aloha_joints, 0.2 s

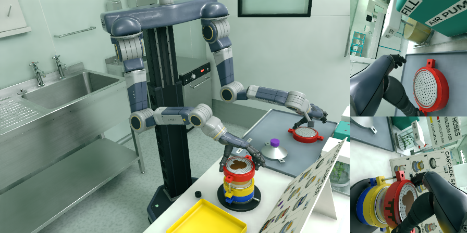R joints 7 21 -34 85 18 -54 -45, 559 -16 912, 44 -14 -89, 46 89 9, 96, tips 18 -25 117, 22 94 125, 4 94 125, -12 117 116, -29 114 95. L joints 12 22 8 69 -52 -82 46, 424 482 852, -40 22 -89, -32 -94 -9, 96, tips 15 23 117, 21 -116 118, 4 -116 119, -12 -117 116, -28 -112 97. Torso joints 674. Base. Camera 1157 -499 1536, -82 34 -46, 44 89 -11
[0.216, 0.390, 0.146, 1.199, -0.902, -1.440, 0.804, 1.00, 0.015, 0.023, 0.117, 0.021, -0.116, 0.118, 0.004, -0.116, 0.119, -0.012, -0.117, 0.116, -0.028, -0.112, 0.097, 0.124, 0.369, -0.592, 1.487, 0.309, -0.938, -0.780, 1.00, 0.018, -0.025, 0.117, 0.022, 0.094, 0.125, 0.004, 0.094, 0.125, -0.012, 0.117, 0.116, -0.029, 0.114, 0.095, 0.674, 0.000, 0.000, 0.000]

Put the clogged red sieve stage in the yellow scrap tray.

[0.216, 0.390, 0.146, 1.199, -0.902, -1.440, 0.804, 1.00, 0.014, 0.023, 0.117, 0.021, -0.116, 0.118, 0.004, -0.116, 0.119, -0.012, -0.117, 0.115, -0.028, -0.114, 0.095, 0.121, 0.391, -0.586, 1.526, 0.307, -0.994, -0.760, 0.92, 0.015, -0.023, 0.117, 0.022, 0.073, 0.124, 0.004, 0.075, 0.123, -0.012, 0.117, 0.116, -0.029, 0.114, 0.096, 0.674, 0.000, 0.000, 0.000]
